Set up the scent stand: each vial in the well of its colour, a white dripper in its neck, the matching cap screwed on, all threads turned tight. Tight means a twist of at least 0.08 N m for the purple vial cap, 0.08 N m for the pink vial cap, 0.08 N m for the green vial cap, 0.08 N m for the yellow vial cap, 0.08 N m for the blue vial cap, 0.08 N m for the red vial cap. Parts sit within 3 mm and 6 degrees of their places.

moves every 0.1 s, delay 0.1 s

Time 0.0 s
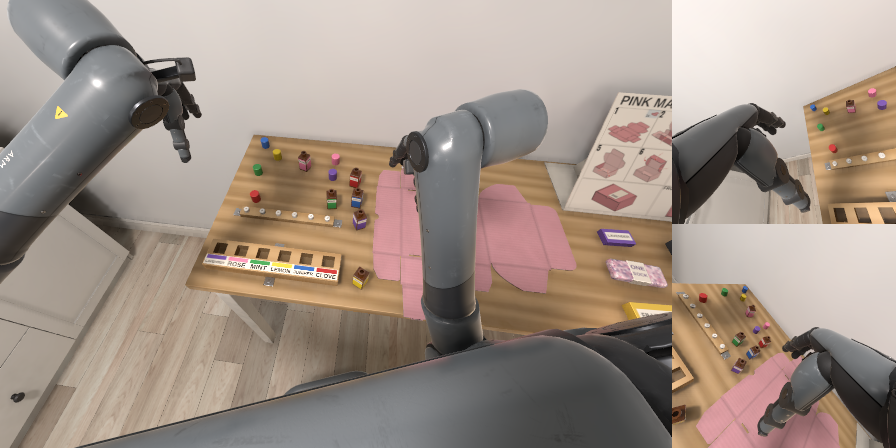C556 R533595341501600501478500597096t517487622i529606624m506607625r482607621e549618267 L433579354501600500522499402096t517513622i529394623m506393625r482393621e388573268

hold
R500497500 L500497500
R500491500e500491500 L500491500e500491500
R500483500e500482499 L500483500e500482500
R500476499e500477501 L500476499e500477500
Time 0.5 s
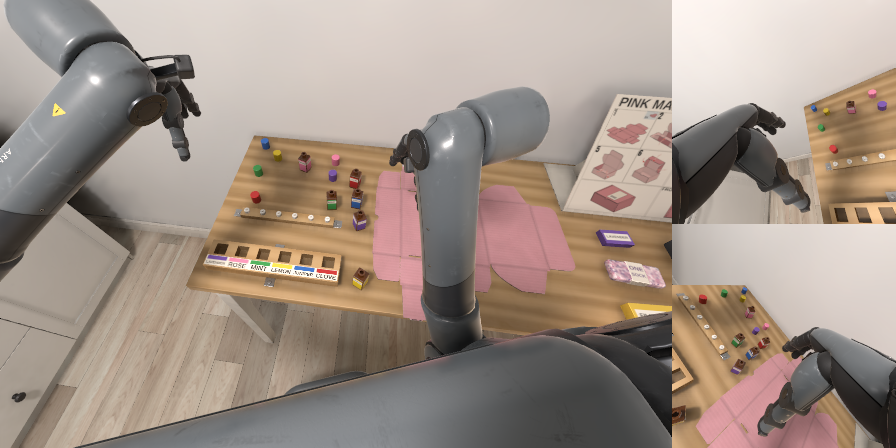C556 R533594341501600501478500597096t517487622i529606624m506607625r482607621e549619267 L433578354501600499522499402096t517513622i529394623m506393625r482393621e388574268

R500473499e499477505 L500473499e500477502
R500476500e499478503 L500476500e500478501
R500479501e500479500 L500480501e500479500
R500482500e501480497 L500482500e500480499
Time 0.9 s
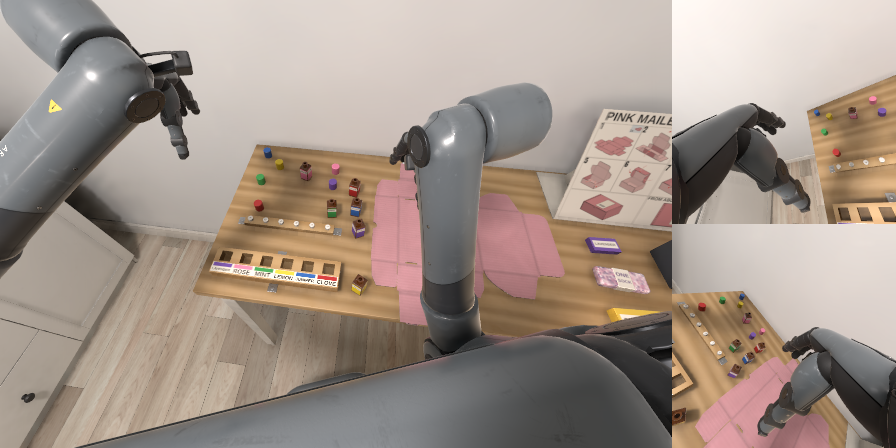C556 R533593341501600501478500597096t517487622i529606624m506607625r482607621e548619269 L433577354501600500522499402096t517513622i529394623m506393625r482393621e388573268

R500487500e502482493 L500487500e500483498
hold
hold
L500500500
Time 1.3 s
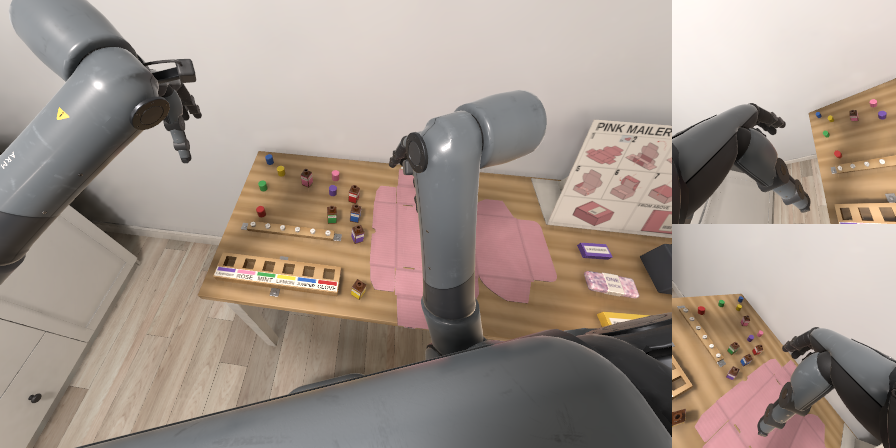C556 R533595341501600501478500597096t517487622i529606623m506607625r482607621e549618267 L433579355500600499522499402096t517513622i529394623m506393625r482393621e388573268

hold
hold
B501500498
B503500488
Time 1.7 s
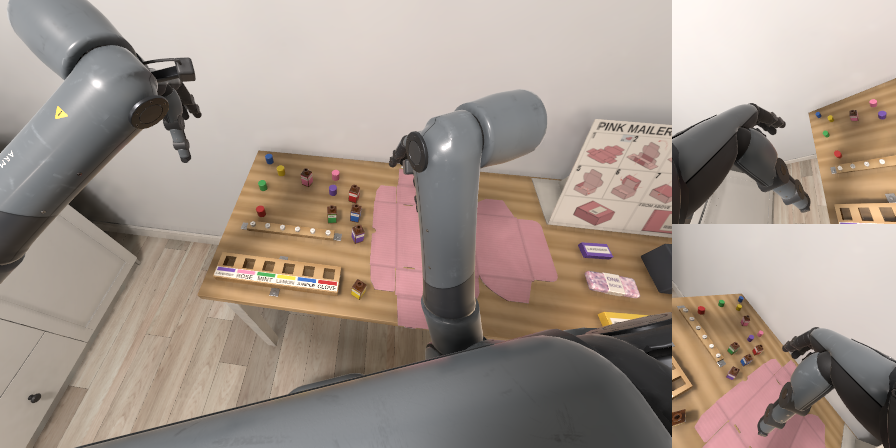C556 R533595341501600501478500597096t517487622i529606623m506607625r482607621e549618267 L433579354501600499522499402096t517513622i529394623m506393625r482393621e388573267

B508500471
R502500501 L502501502 B513499452
B516499439
L504501504 B517499434
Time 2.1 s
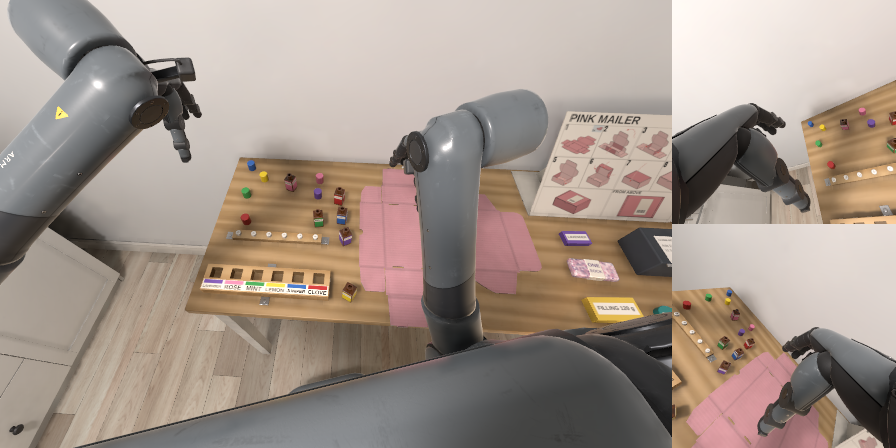C556 R534594341501600501478499597096t517487622i529606623m506607625r482607621e548618268 L434579355501600500522500402096t517513622i529394623m506393625r482393621e387573265

B517499437
B516499442
B513499453
L498499498 B509500470
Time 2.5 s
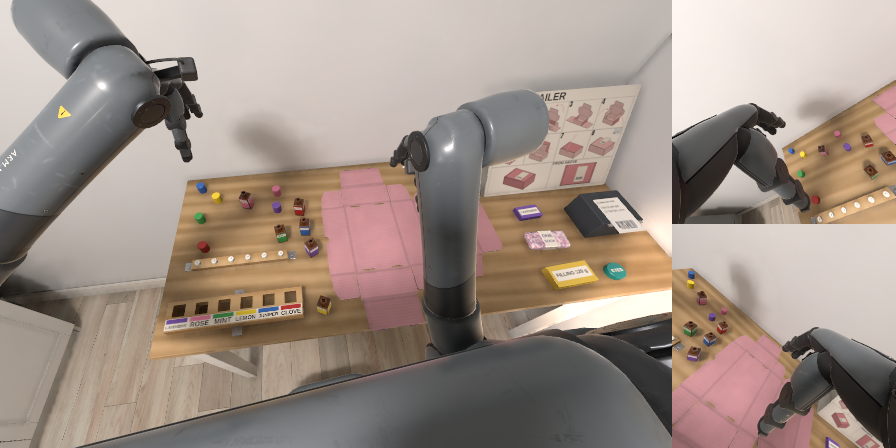C556 R533595341501600500478500597096t517487622i529606623m506607625r482607621e548618267 L434579355500600499522499402096t517513622i529394623m506393625r482393621e387573265

R499500499 B504500489
L498499497
hold
L499499498
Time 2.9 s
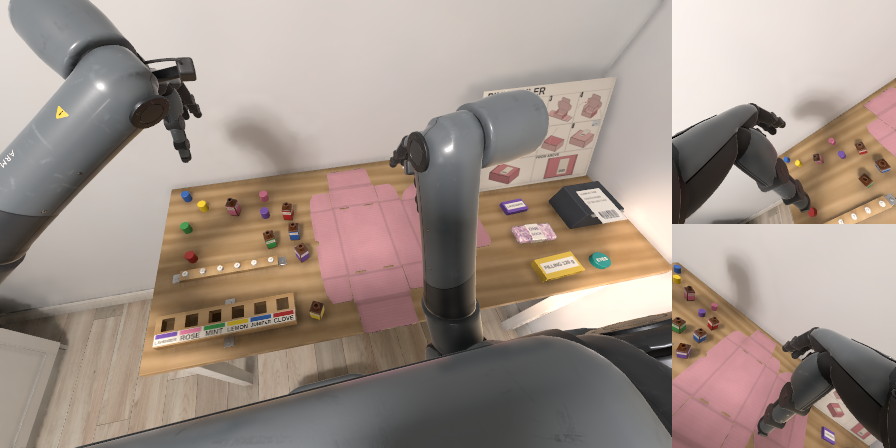C556 R533595341501600500478500597096t517487622i529606623m506607625r482607621e549618267 L433579354500600499522499402096t517513622i529394623m506393625r482393621e388573268

hold
hold
R500500501
hold
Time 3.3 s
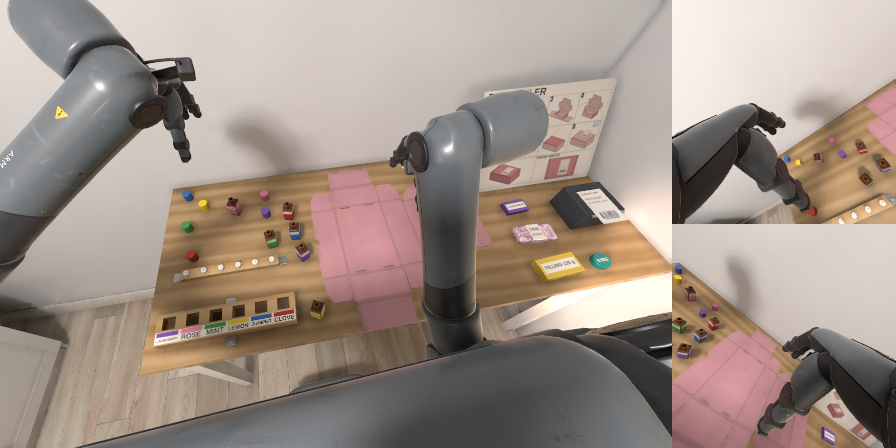C556 R533595341501600501478500597096t517487622i529606623m506607625r482607621e549618267 L433579354500600499522499402096t517513622i529394623m506393625r482393621e388573267

hold
hold
hold
Lr500502500
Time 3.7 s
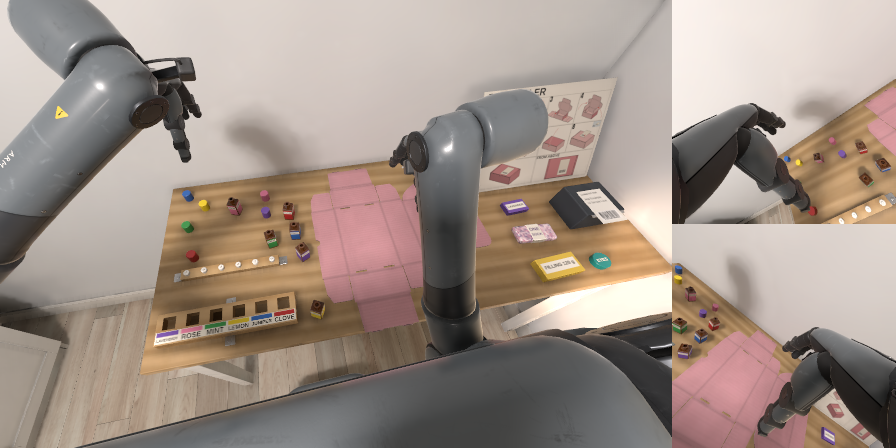C556 R533594341501600501478500597096t517487622i529606623m506607625r482607621e549618267 L433578355501600500522499402096t517513622i529394623m506393625r482393621e388573268

Lr502520501
Lr504551488
Lr505563459
Lr503546449
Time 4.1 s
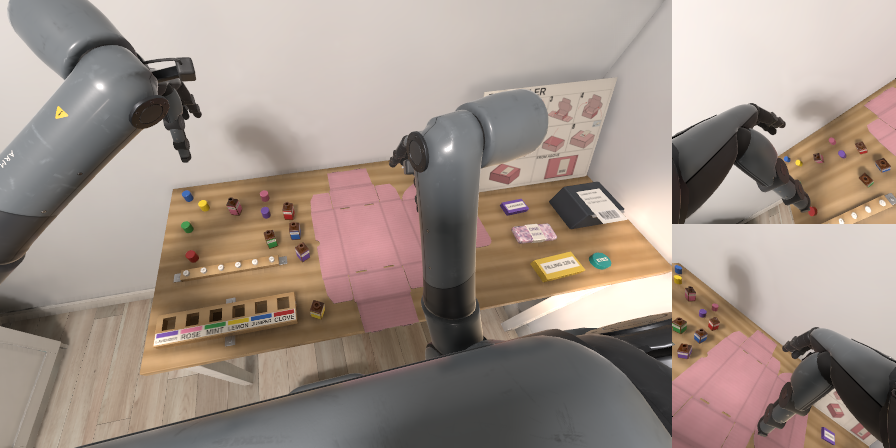C556 R533595341501600501478500597096t517487622i529606623m506607625r482607621e549618267 L433579355501600500522499402096t517513622i529394623m506393625r485428618e388573268

hold
hold
Lr500501494
R502500500 L502500498500501500500t500498501i500502501m500503500r500499496
